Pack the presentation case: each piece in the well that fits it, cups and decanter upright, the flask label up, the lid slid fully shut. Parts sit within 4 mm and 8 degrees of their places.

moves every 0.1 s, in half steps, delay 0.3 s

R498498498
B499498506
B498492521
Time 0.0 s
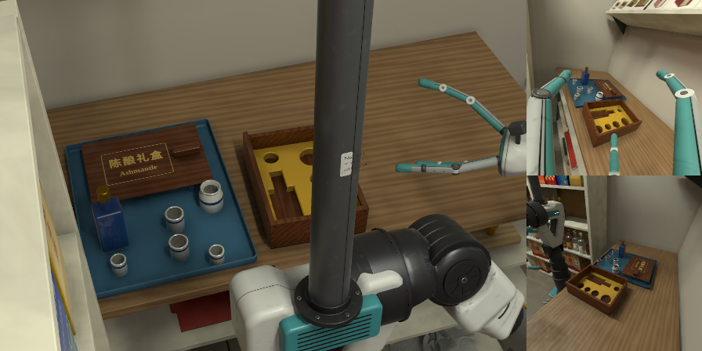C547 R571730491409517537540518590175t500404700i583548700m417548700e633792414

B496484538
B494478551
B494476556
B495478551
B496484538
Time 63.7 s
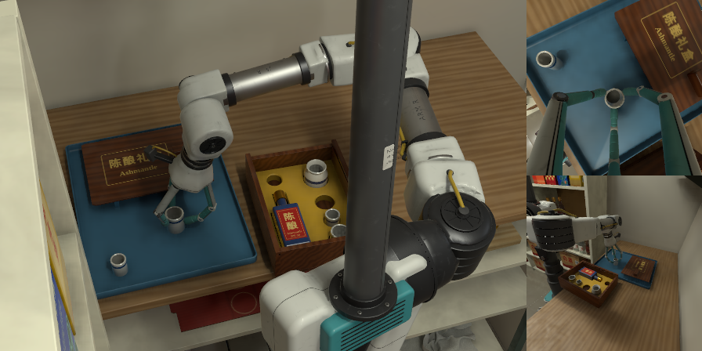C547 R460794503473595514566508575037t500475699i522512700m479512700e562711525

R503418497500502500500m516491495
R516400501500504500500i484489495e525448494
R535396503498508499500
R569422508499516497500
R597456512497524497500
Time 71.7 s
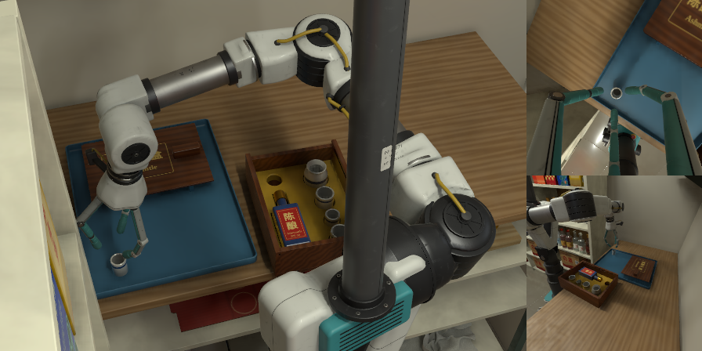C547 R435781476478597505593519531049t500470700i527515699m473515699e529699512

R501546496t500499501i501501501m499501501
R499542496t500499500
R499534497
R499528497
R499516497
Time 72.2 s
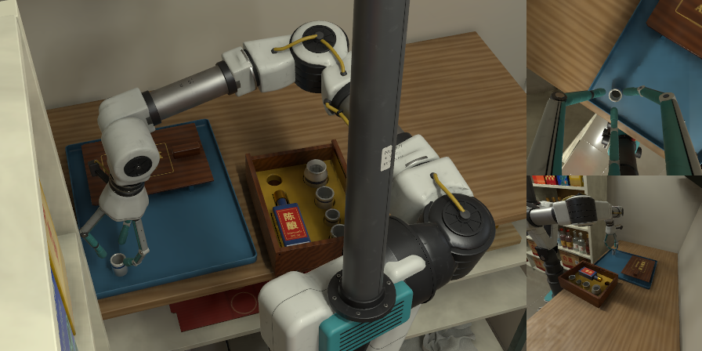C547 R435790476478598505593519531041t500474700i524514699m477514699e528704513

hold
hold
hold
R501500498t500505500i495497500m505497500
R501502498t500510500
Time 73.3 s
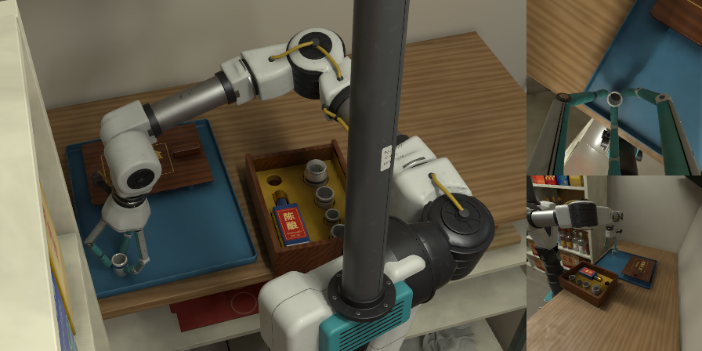C547 R435795476478597505593519531028t500481700i518510700m482510700e528706513

R499436497
R503414499i482489493
R518400510500506500500m518492494
R536398525500512500500
R563426544498522499500
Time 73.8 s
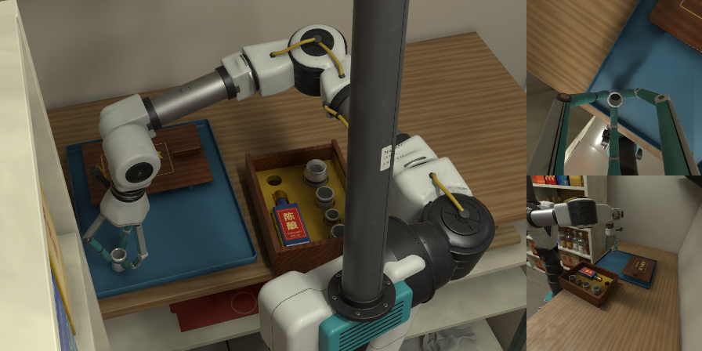C547 R435788476478597505593519531024t500483698i517510699m483509699e529701512

R587458561499528497500
R600486572499534497500e601484532
R605496576499536497500e606490529
R604498573499536497500e607496526
R604498573499534497500e609498520
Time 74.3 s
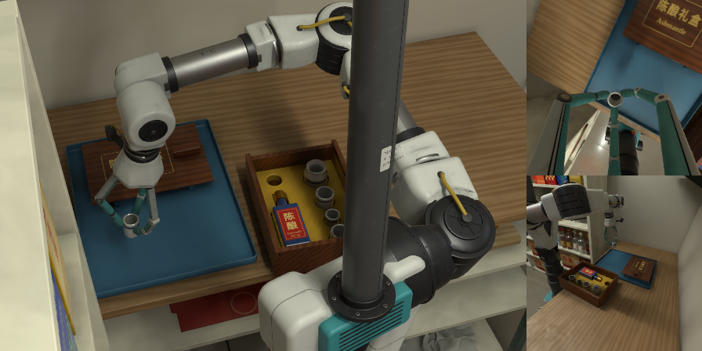C547 R447772484479598507596519518024t500483698i517510699m483510699e545694517

R604498573499534496500
R604498575497534495500t500511497i481491493
R604496575497536495500
R604498575499536497500
R604498575499536497500
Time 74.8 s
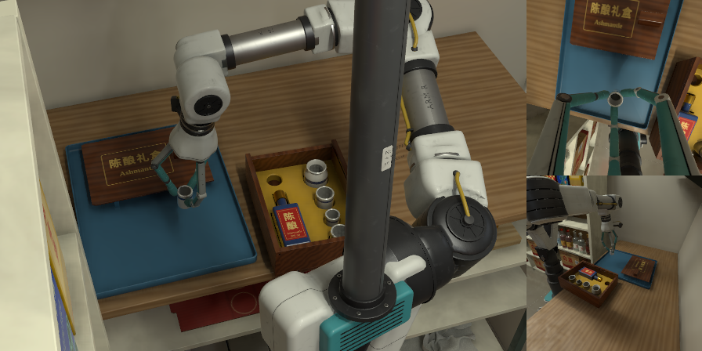C547 R471772502483598511598518491024t500483698i517510699m483510699e570693521

R604498575499534497500i482490493m519492493e607512490
R604500575499534496500
R600506572499534496500
R586530558499530496500
R562552546499522497500
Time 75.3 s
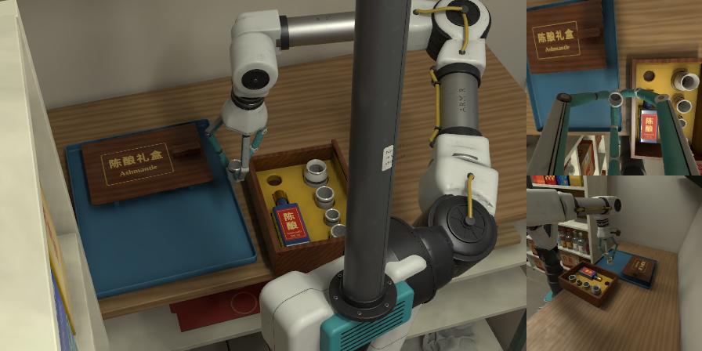C547 R495772519487598513592517464024t500484699i517510699m483510699e594695520

R536556525
R514546509
R503530499503502499500
R499516497
R499506497
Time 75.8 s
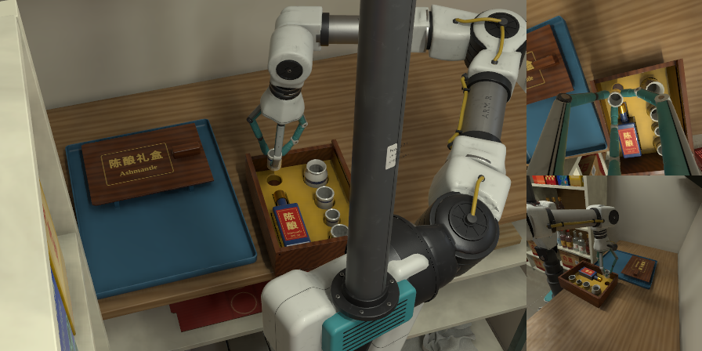C547 R511781531491599514585514449024t500484699i517510699m484510699e605702518

R499500497500500500500t500510497i481491493m519493493
hold
hold
R494504498499500497500
R490512499497500495500
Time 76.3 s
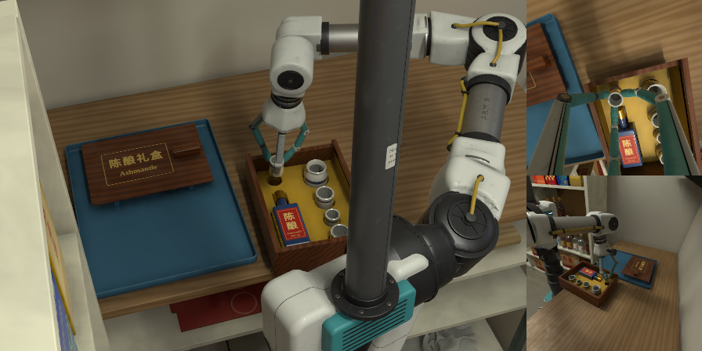C547 R511784531492599515584515448025t500484698i517510700m484510699e605703519

R490524499e483502507
R494530500
R498532499501500498500
R501530498
R499528497
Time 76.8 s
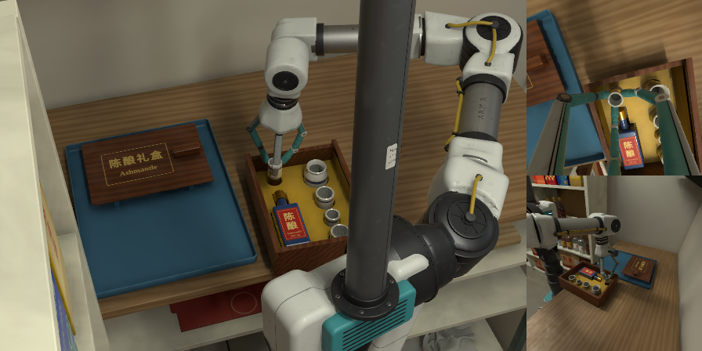C547 R510787531494599513585512448025t500484698i517510700m484510699e602703520

R499522497
R499514496i480492492
hold
hold
hold
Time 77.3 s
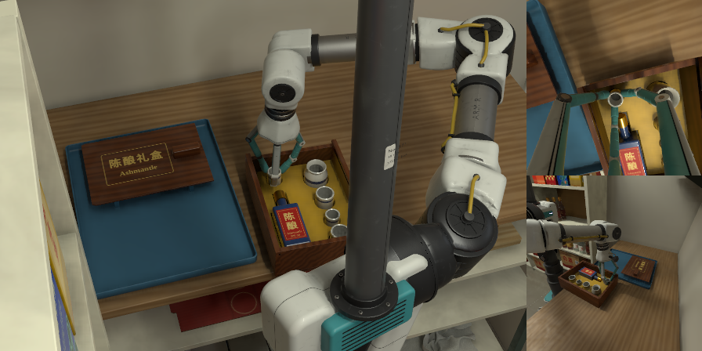C547 R510794531495599513585511448025t500484698i517510699m484510699e601705521

R499498497t500507498i485494495m514495495
Rt500502500i495498499m505498499
R499500497t500499500i501500500m499500500
Rt500499500i501500500m499500500
Rt500498500i501501500m499501500
R501498498t500497500i501501500m499501500
R501494498t500497500i503502500m497502500
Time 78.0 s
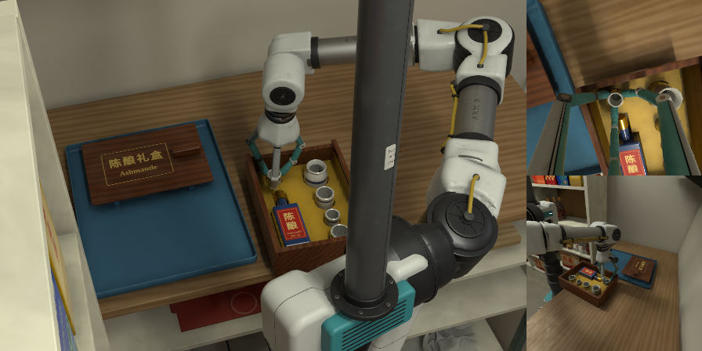C547 R510795531495599513585511448028t500483699i519512699m482511700e601706521

R501488498i502501500m498501500
R499474497t500498500i500500499
R499460497t500497500i500499500
R497438497m499500500
R492420497503500503500t500498501
